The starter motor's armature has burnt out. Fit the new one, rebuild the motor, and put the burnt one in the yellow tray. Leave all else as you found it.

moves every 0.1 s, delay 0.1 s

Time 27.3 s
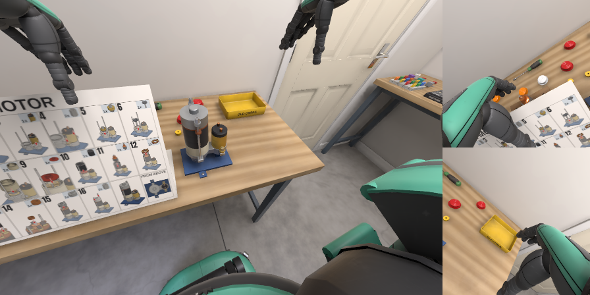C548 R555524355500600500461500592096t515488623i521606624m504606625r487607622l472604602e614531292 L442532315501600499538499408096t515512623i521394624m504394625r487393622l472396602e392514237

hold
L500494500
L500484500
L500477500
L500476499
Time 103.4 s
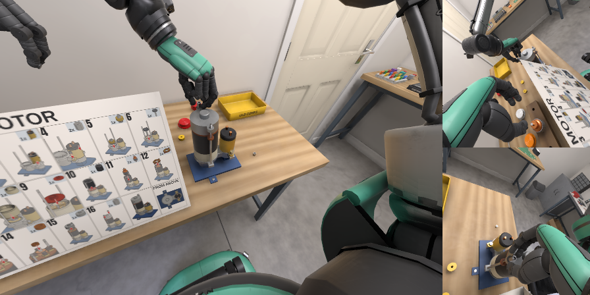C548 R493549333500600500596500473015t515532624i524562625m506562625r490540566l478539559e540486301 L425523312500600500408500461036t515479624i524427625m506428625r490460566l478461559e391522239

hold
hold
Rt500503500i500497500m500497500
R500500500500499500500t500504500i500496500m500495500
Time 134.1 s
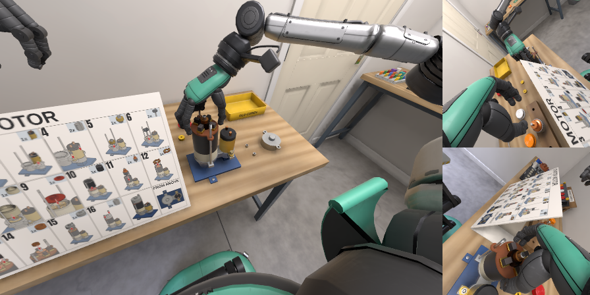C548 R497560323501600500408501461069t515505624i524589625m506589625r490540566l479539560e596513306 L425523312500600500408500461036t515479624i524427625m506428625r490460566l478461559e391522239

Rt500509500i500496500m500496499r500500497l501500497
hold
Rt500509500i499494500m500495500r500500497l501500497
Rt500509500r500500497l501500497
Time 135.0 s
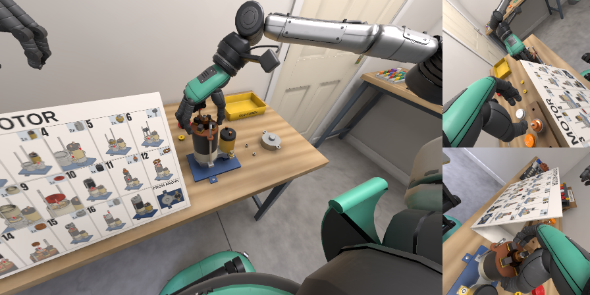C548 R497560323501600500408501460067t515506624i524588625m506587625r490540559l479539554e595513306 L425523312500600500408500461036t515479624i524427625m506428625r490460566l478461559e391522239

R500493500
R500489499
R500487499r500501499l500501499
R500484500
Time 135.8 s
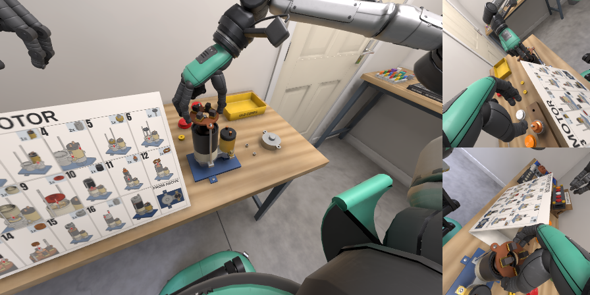C548 R497549323501600501408501460067t515506624i524588625m506587625r490542556l478542551e595509305 L429523312500600500408500461036t515479624i524427625m506428625r490460566l478461559e392522240

R506485503 L540500506
R516491506 L548500507
R525497510 L552501508
R533500514 L554501508500501499500e515495519
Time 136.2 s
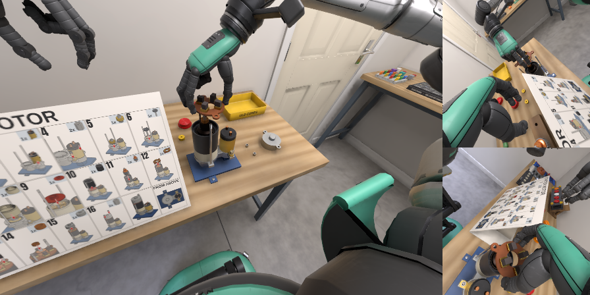C548 R503545325501600501408501460067t515506624i524588625m506587625r490543556l478542551e598510303 L448523315500600500408500461036t515479624i524427625m506428625r490460566l478461559e396522247

R538500516 L554501508
R539500516 L553500508
R539500515500500499500e516508488 L553501507
R539499516 L552502507
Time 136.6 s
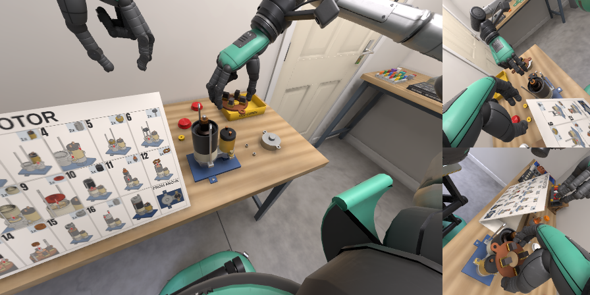C548 R519546332501600501408501461067t515506624i524588625m506587625r490543556l478542551e606515298 L470524318500600499408500462036t515479624i524427625m506428625r490460566l478461559e404519256

R538499516 L550505507e523495519
R535500515 L544511506e519496514
R532500513 L537517505
R526499510 L529522502501501499500
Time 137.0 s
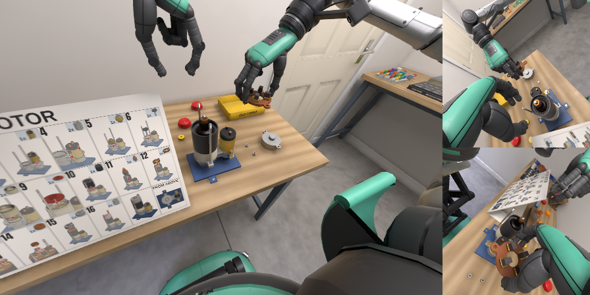C548 R534546339501600501408501461067t515506624i524588625m506587625r490543556l478542551e611519294 L489528321500600499408500462036t515479624i524427625m506428625r490460566l478461559e413518263

R519500508 L522527501
R510499505 L516525501
Rt501510500i499495500 L511522501
L506513499
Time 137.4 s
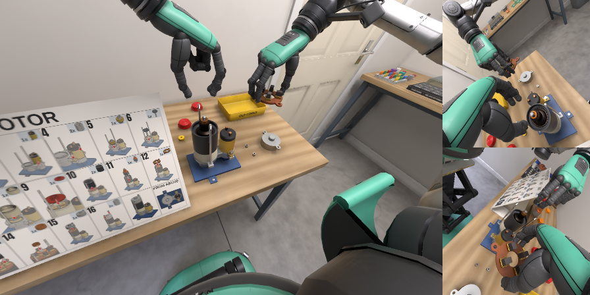C548 R540546341501600500408501461067t515506624i524588625m506587625r490543556l478542551e612520293 L497539322501600500407501463036t515479624i524427625m506428625r490460566l478461559e415523265

L502504499
hold
hold
hold
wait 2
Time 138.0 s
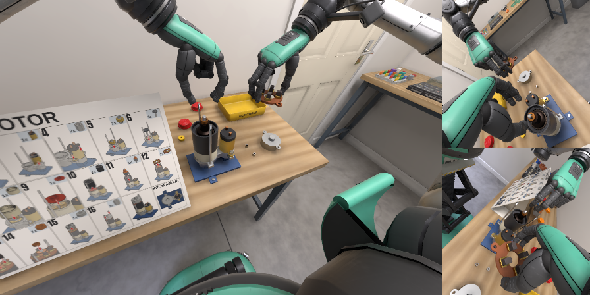C548 R540546341501600501408502461067t515506624i524588625m506587625r490543556l478542551e612520293 L498540322501600500407501463036t515479624i524427625m506428625r490460566l478461559e415524265

L499500500
R500500500e500495499 Le499496498
Re501491498 L500501500e499493496
Re501489497 Le500492496
Re501488497 Le499493496
R500501499e501488497 Le499493495
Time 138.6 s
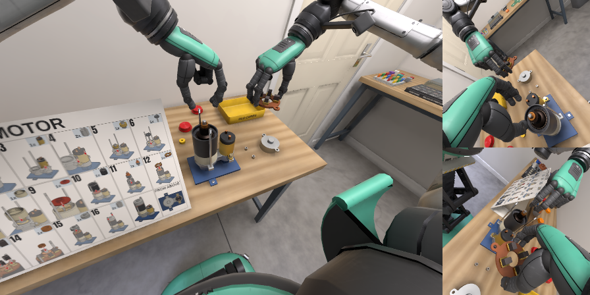C547 R539550343501600501408502461067t515506624i524588625m506587625r490543556l478542551e611520294 L497545323501600500407501463036t515479624i524427625m506428625r490460566l478461559e414525265

Re501485497 Le500491494
Re501482497 Le500489494
R500501499e501482497 L500502499e500489494
R500501499e501481497 Le500488494
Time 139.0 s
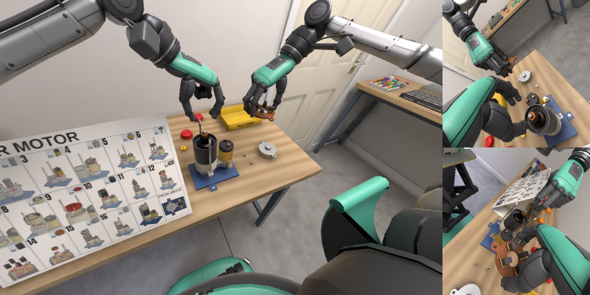C546 R537558346501600500408501460067t515506624i524588625m506587625r490543556l478542551e610521296 L496553326501600500407501462036t515479624i524427625m506428625r490460566l478461559e413529265

Re501479497 L499500500e500487494
Re500481498 Le500489494
Re500482498 Le500488495
Re500484498 Le501489495
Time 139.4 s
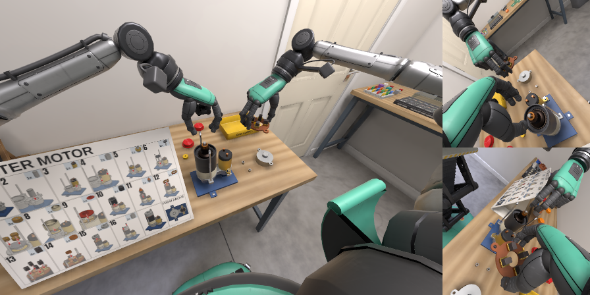C544 R536569348501600500408501460067t515506624i524588625m506587625r490543556l478542551e609523298 L495563329501600500407501462036t515479624i524427625m506428625r490460566l478461559e412534266

R501500499e500483499 Le501489495
Re500479499 Le501487495
Re499479500 L500500499e501487495
Re498480501 Le501487496
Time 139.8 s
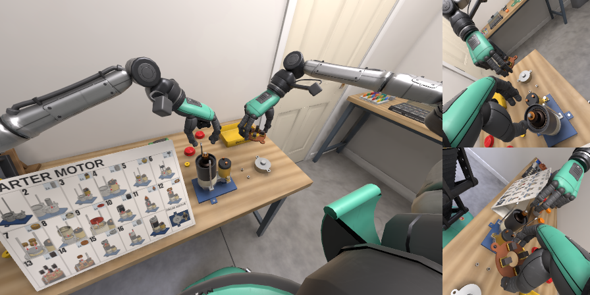C543 R535578351501600500408501460067t515506624i524588625m506587625r490543556l478542551e608525300 L494573331501600500407501462036t515479624i524427625m506428625r490460566l478461559e411538266

R500499500e498482501 Le501487496
R500499500e499485501 L499500500e501490497
Re499488500 Le501492498
Re499491500 Le501494499
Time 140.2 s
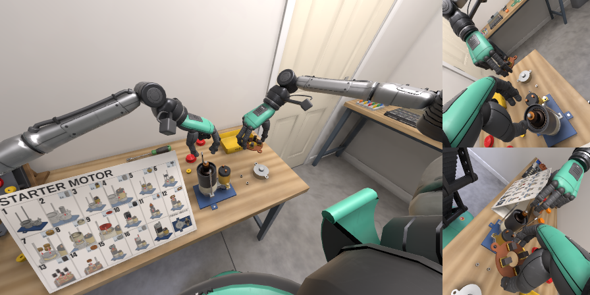C542 R534587353501600500408501460067t515506624i524588625m506587625r490543556l478542551e606527302 L493582333501600500407501462036t515479624i524427625m506428625r490460566l478461559e411543266

Re499494500 L500499500e501495499
R500498500
hold
hold
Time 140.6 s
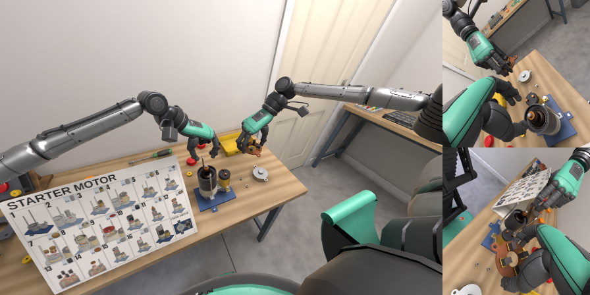C542 R534590353501600500408501460067t515506624i524588625m506587625r490543556l478542551e606528302 L493585333501600500407501462036t515479624i524427625m506428625r490460566l478461559e411545266

hold
hold
hold
L501509500
L501520500
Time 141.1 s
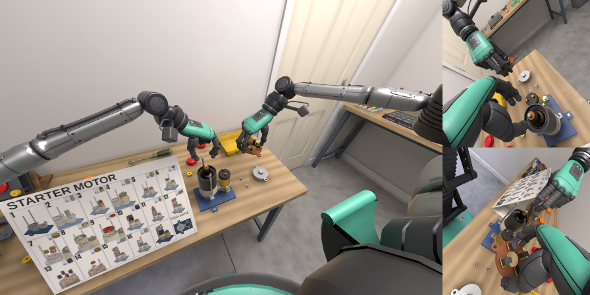C542 R534590353501600500408501460067t515506624i524588625m506587625r490543556l478542551e606528302 L493585333501600500408501462036t515479624i524427625m506428625r490460566l478461559e411545266

L501526500500499501500
L501525500
L501521500
L500517499
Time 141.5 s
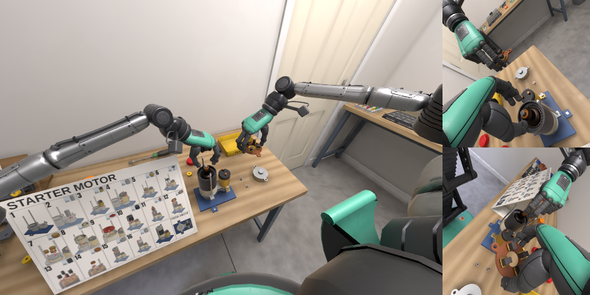C542 R534590353501600500408501460067t515506624i524588625m506587625r490543556l478542551e606528302 L493595334501600500408500461036t515479624i524427625m506428625r490460566l478461559e412550266

L500509499
L500503500
L500499500
hold
hold
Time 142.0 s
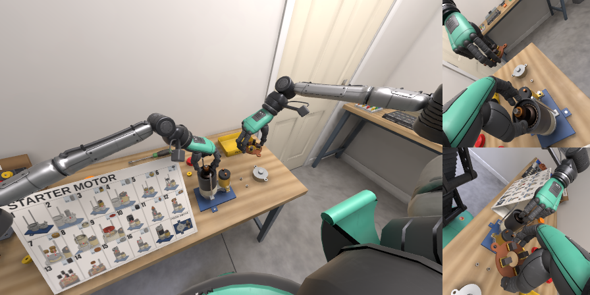C542 R534590353501600500408501460067t515506624i524588625m506587625r490543556l478542551e606528302 L493599334501600500408501461036t515479624i524427625m506428625r490460566l478461559e412551266

hold
hold
L499498500
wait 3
L501502500t500495500i500504500m500505500
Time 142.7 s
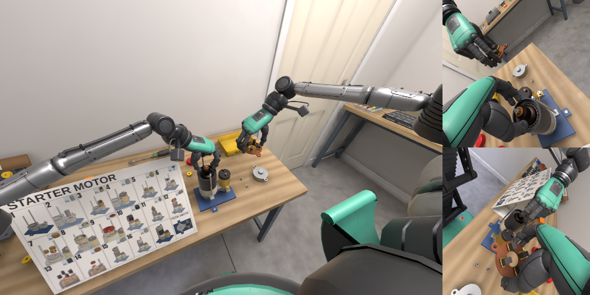C542 R534590353501600500408501460067t515506624i524588625m506587625r490543556l478542551e606528302 L493599334501600500408501461036t515479624i524427625m506428625r490460566l478461559e412551266

L501504500499499500500
Li500504500m500505500
L500501500500500500500t500497500i500504500m500505500
Lt500497500i500504500m500505500
